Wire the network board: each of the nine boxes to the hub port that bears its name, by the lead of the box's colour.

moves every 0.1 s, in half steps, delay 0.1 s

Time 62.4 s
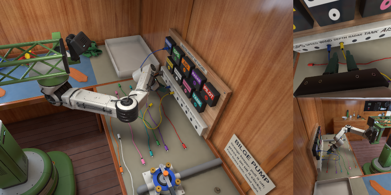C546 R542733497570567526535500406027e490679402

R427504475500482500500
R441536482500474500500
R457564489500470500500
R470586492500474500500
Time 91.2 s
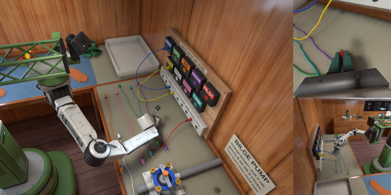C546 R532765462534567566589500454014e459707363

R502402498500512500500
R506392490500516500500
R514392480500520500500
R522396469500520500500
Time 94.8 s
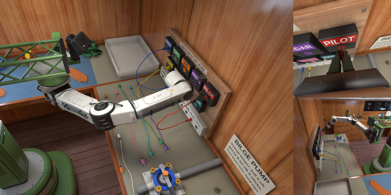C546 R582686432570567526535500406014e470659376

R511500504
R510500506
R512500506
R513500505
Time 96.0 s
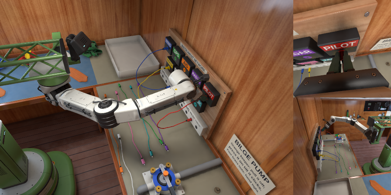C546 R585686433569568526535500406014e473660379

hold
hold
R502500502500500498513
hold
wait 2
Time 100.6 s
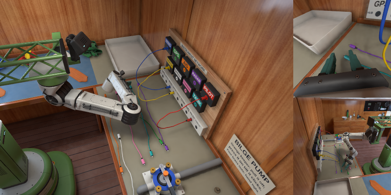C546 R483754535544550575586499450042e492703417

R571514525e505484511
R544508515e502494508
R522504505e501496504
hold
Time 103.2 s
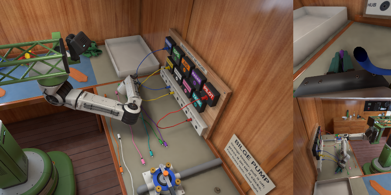C546 R501766544541550576588500453014e492708421

hold
R494482493
R482464484
R457448473
R431444464e499482469
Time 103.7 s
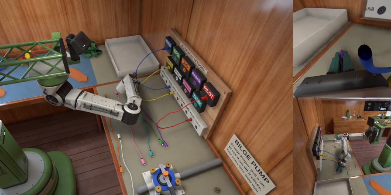C546 R499762541541550576588500453014e492707419

R411454460e497496476
R402464466e497508488
R402464485498496502500e502502516
R408458508495492503500
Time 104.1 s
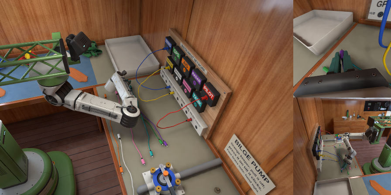C546 R480752534540550576588500453014e491706415

R425452541489488505500
R446448569487486505500
R464446586485484505500e513430606
R476448583485484505500e506424593
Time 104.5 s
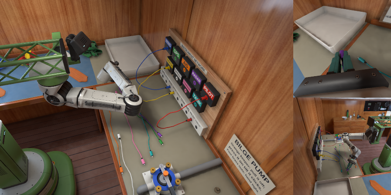C546 R466742544532558575592499461014e494700429

R489450560487488505500e500430564
R500456527489496507500
R516466478493508506500
R529478436495516503500
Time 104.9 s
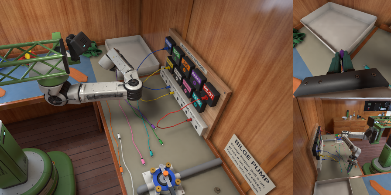C546 R464733554525566571594500467014e495686443

R537490408498522500500
R538496397500524500500e498490410
R539500391500526500500e493490405
R541500388498526500500e488492398
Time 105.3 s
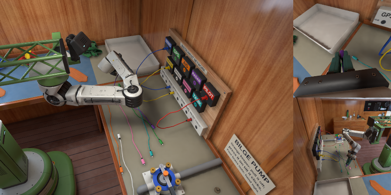C546 R472731534536566566588500452014e495683428

R545500392500526498500e481496398
R553498396500526498500e475494397
R562498402502528498500e469494398
R571498406503528495500
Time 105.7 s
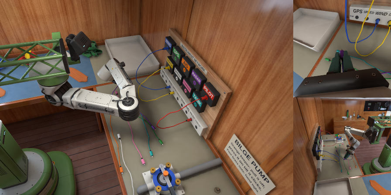C546 R482730512548566558577500437014e491682407

R579498415503528495500
R589496423505530493500
R598494435506530490500e466506440
R602494442506528490500e471506453
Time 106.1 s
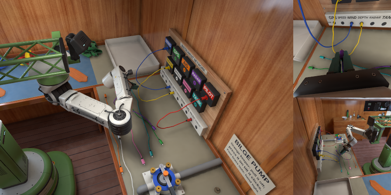C546 R500730494562562548562499422014e483683387

R606494450506528490500e481508469
R608492453508526488500e487510478
R609500457508526488500
R609508463506524490500
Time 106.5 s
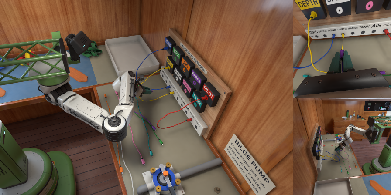C546 R522729484575555538546499411014e478684380

R603522483505518493500
R597544503503512495500e519538529
R590558519e524540542
R584562526e525538546
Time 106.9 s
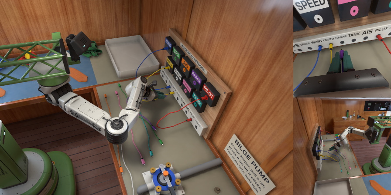C546 R544735481581551530535500406014e479691382

R570556527e522530542
R557544524
R535526517
R517512511
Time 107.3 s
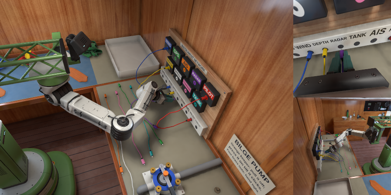C546 R558746486581550530534500406014e484698390

hold
hold
hold
R500500500500500498500
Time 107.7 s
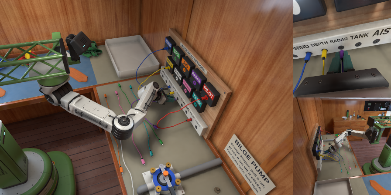C546 R559747487581550530535500406014e485699392

hold
hold
hold
hold
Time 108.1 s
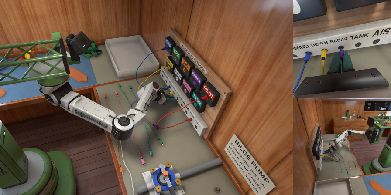C546 R559747487581550530535500406014e485699392

hold
hold
hold
R501498504
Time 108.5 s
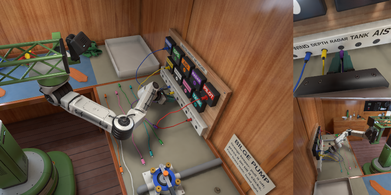C546 R559747487581550530535500406014e485699392

R503500505
R507500505
R511500504
R511498504
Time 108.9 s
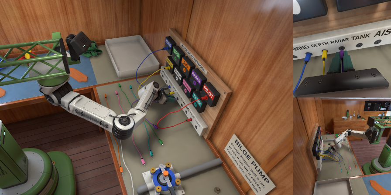C546 R560747488581550530535500406014e485699393

R509498504
R511498504
R513498505
R516498507
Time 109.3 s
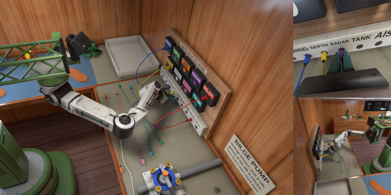C546 R562747488581550530534500406014e486699394

R518498508
R522498507
R522498507
R500500500500500500500
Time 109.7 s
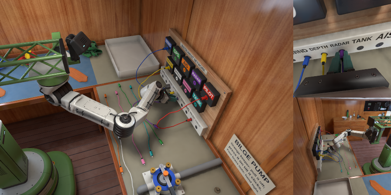C546 R563747489581551529534500406014e486699395

R500500500502500498500
hold
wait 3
R500498502500500498513
hold
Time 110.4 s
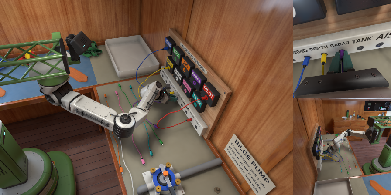C546 R563747489581551530534500406014e486699395

hold
hold
hold
hold
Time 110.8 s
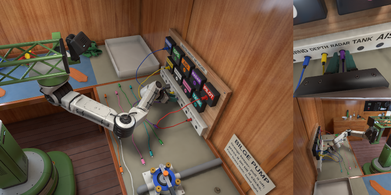C546 R563747489581550530534499406027e486699395

R498498498
R488488494
R473474490
R451456482500502502500
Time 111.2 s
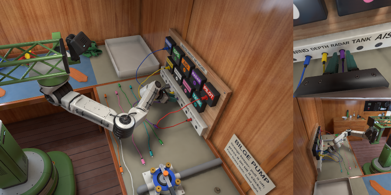C546 R562745488581550529534499406027e486699395

R433444474500506502500e485464462
R421442466499518506500e490464474
R416450461500528510510e495470487
R424466451500534510500e498476490
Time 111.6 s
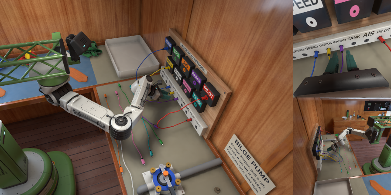C546 R547734482582553523526501404027e483693388

R435484439499536513500
R454506424499536513500
R470524412499536513500
R482542402499538513500
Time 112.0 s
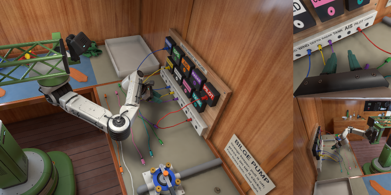C546 R535733469581559503502502400037e482690385

R486550401499536513500
R491566412498530511500
R492580428500524508500
R494580456499516506500e485536487
